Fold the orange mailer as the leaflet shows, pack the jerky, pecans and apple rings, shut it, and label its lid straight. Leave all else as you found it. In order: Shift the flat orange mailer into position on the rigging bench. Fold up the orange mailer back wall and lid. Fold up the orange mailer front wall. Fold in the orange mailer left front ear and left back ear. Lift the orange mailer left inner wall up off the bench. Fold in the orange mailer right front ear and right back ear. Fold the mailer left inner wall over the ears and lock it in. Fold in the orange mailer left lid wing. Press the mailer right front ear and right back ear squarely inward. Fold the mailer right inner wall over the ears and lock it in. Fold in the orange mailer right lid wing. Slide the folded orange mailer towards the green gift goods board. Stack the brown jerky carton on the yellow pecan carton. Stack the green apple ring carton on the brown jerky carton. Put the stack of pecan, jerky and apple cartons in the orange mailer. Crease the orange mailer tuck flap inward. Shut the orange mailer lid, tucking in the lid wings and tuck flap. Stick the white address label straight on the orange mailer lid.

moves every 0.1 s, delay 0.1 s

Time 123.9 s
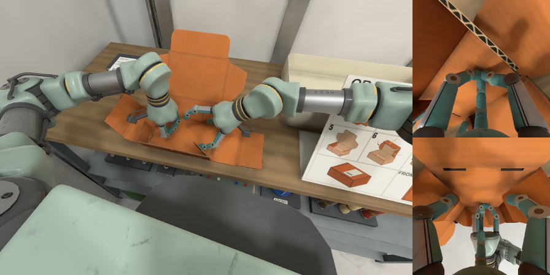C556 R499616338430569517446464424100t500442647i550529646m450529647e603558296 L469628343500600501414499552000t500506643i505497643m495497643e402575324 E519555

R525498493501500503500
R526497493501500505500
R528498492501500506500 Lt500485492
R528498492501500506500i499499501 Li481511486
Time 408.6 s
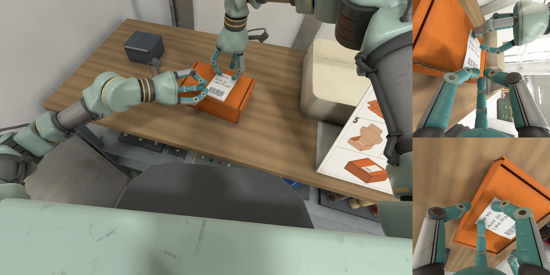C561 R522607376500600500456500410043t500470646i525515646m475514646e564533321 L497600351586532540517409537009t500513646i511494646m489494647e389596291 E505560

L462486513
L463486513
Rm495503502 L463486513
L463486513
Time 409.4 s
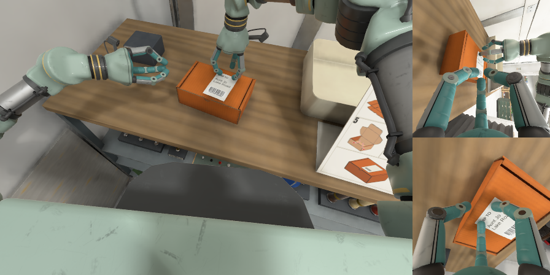C561 R522607376500600500456500410043t500470646i525515647m475514647e564533321 L470590361586532540517409537011t500514646i512494646m488493646e375581283 E505560

hold
Rm494503501
Ri505499501
hold
Rm495503502
L502500500
Ri505499502
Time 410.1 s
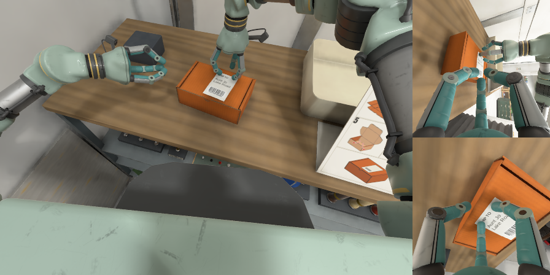C561 R522607376500600500456500410043t500470646i525515646m474515646e564533321 L469590361586532540517409537011t500514646i512494646m488493646e375581283 E505560

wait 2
R502502499500500500500i506499502
R501497498
R499494494
R497493489m496503502
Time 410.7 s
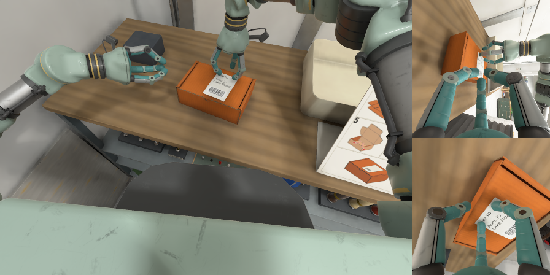C561 R522607376500600500456500410045t500470646i528514647m473516647e564533321 L469591361586532540517409537011t500514646i512494646m488493646e375581283 E505560

R493493482i498501499m500500501
R490495477i496501499m504498499
R489497476i496501499
R491500479m503498498
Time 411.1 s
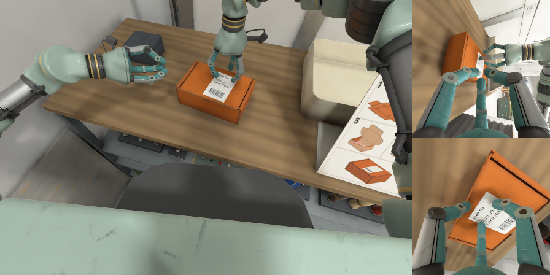C561 R519605371500600500456500410048t500470646i529515647m471517648e566529320 L469591360586532540517409537011t500514646i512494646m488493646e375581282 E505560

R494503486m502499499
R498506493
R500508498
R501507499
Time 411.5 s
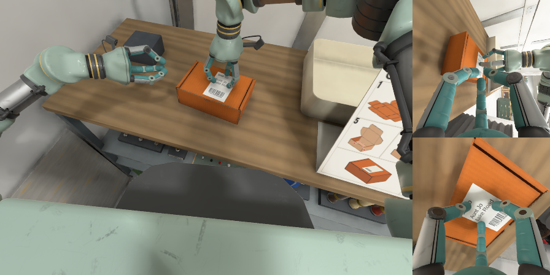C561 R516607365500600500456500410044t500470646i527515647m474515647e567529320 L469591360586532540517409537011t500514646i512494646m488493646e375581282 E505560

R501501498
R501496497t500499501
R499494494
R497492490
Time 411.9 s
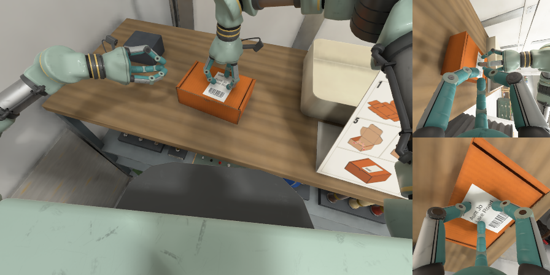C561 R516607365500600500456500410044t500470646i527515647m474515647e567529320 L469591360586532540517409537011t500514646i512494646m488493646e375581283 E505560

R493494484
R491495480
R490498479
R492500482
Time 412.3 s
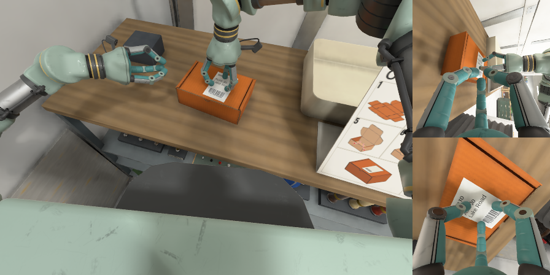C561 R514605360500600500456500410044t500470647i526515647m474515647e568527319 L469591360586532540517409537011t500514646i512494646m488493646e375581282 E505560

R495503489
R499506495
R501508498
R501507498
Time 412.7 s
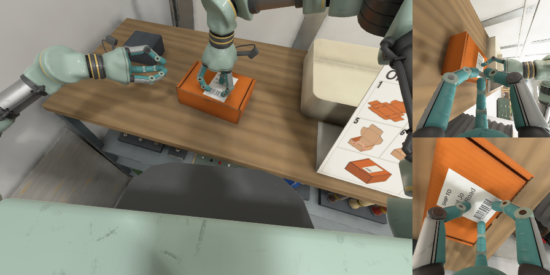C561 R511606356500600500456500410044t500470647i526515647m474515647e568527319 L469591360586532540517409537011t500514646i512494646m488493646e375581282 E505560

R501504498
R501504498
hold
hold
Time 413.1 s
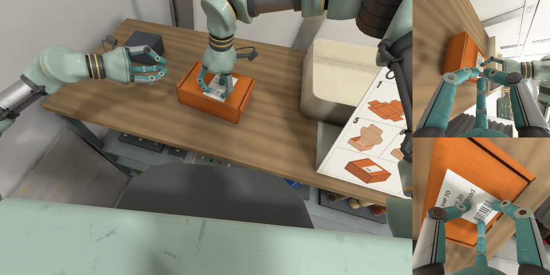C561 R512608357500600501456501410044t500470646i526515647m474515647e568527320 L469591361586532540517409537011t500514646i512494646m488493646e375581283 E505560

R501499498
R501493497
R503486494
R507478488
R512471478
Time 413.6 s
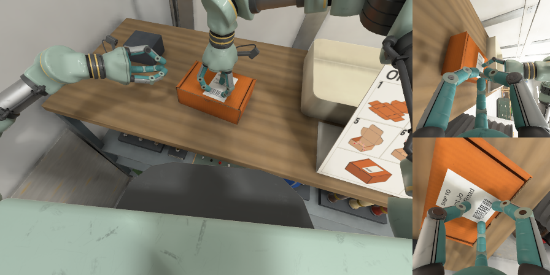C561 R512605355500600500456500410044t500470647i526515647m474515647e569526318 L469591360586532540517409537011t500514646i512494646m488493646e375581282 E505560

R516466470
R519463466
R519463464
R519463464
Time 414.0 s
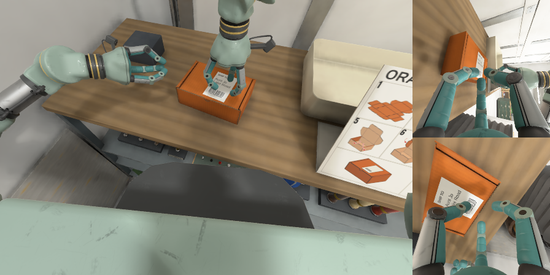C561 R518593345500600501456501410044t500470647i526515647m474515647e577517314 L469591360586532540517409537011t500514646i512494646m488493646e375581283 E505560

R519463464
R520463465
R519466467
R512477477
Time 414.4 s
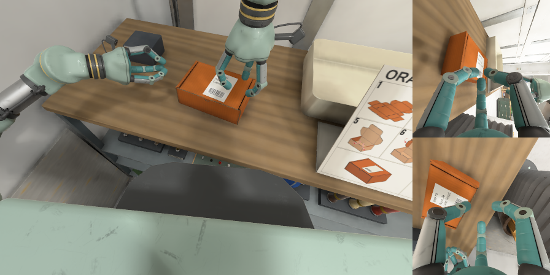C561 R525579332500600501456500410044t500470647i526515647m474515647e587507306 L469591360586532540517409537011t500514646i512494646m488493646e375581282 E505560

R506489489
hold
hold
hold
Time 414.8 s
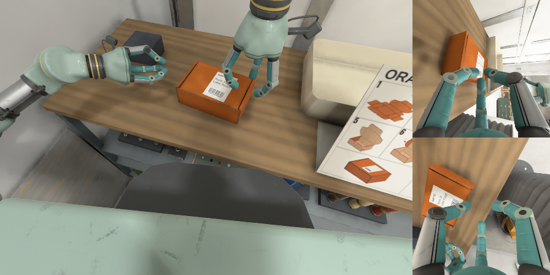C561 R527575328500600500456500410044t500470647i526515647m474515647e591503303 L469591361586532540517409537011t500514646i512494646m488493646e375581283 E505560

R501499498 L494489496t500504500i504497500m496498500
L487480493t500513500i511493500m489494500
L482473491t500515500i514492500m487492500
L481473491
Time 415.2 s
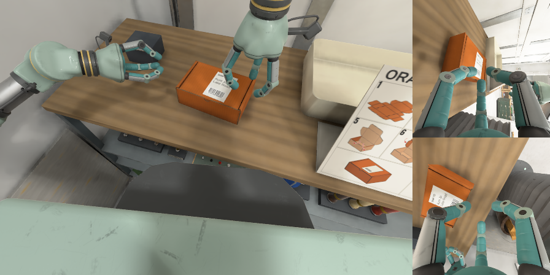C561 R527575328500600500456500410044t500470647i526515647m474515647e591503303 L465585359586532540517409537031t500525647i520488646m480488646e372577280 E505560

L481473492
L481474492
L481473492
L483475492
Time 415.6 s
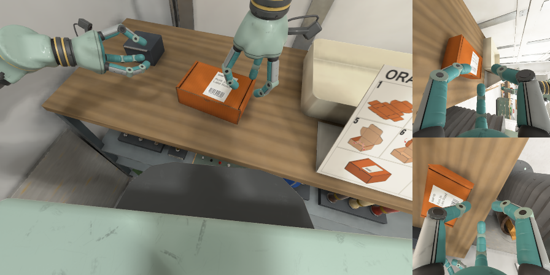C561 R527575328500600500456500410044t500470647i526515647m474515647e591503303 L457576356586532540517409537043t500530646i526485646m475485646e368571276 E505560

L489482494
hold
L500497499
hold
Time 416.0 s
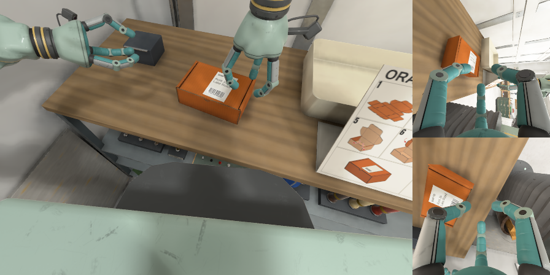C561 R527575328500600500456500410044t500470647i526515647m474515647e591503303 L454572355586532540517409537044t500530646i526485646m474485647e366568274 E505560

L501499499
hold
hold
L500498498
hold
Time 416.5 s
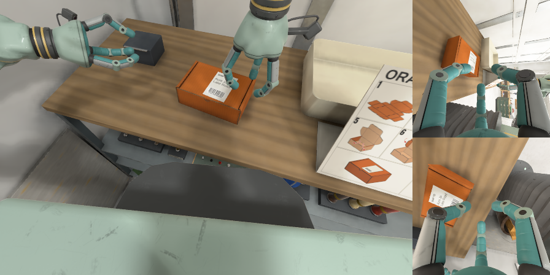C561 R527575328500600500456500410044t500470647i526515647m474515647e591503303 L454572355586532540517409537044t500530646i526485646m474485647e366568274 E505560

hold
L501499498
hold
hold
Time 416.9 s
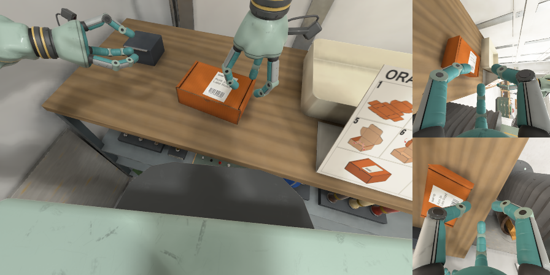C561 R527575328500600500456500410044t500470647i526515647m474515647e591503303 L454572355586532540517409537044t500530646i526485646m474485647e366568274 E505560

hold
hold
hold
hold
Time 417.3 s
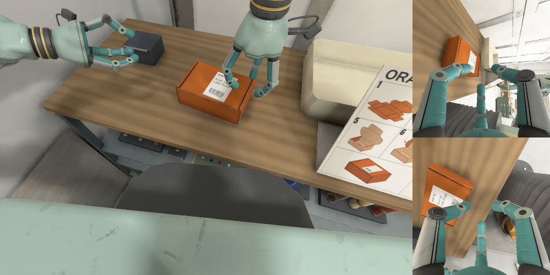C561 R527575328500600500456500410044t500470647i526515647m474515647e591503303 L454572355586532540517409537044t500530646i526485646m474485647e366568274 E505560

done
